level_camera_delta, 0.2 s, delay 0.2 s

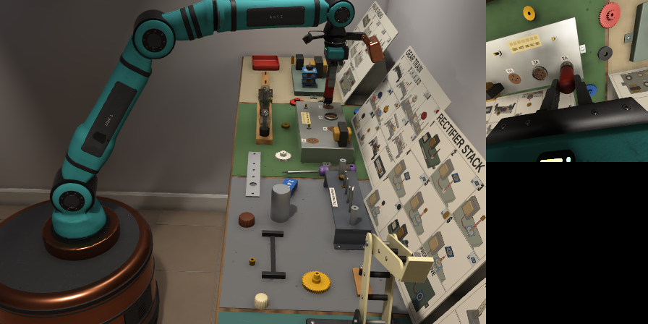R 289 644 1590, 0 100 0, 3 0 100, 28. Camera 1626, 1 51 86, 100 -1 0

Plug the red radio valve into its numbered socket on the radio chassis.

R501504500499498495472
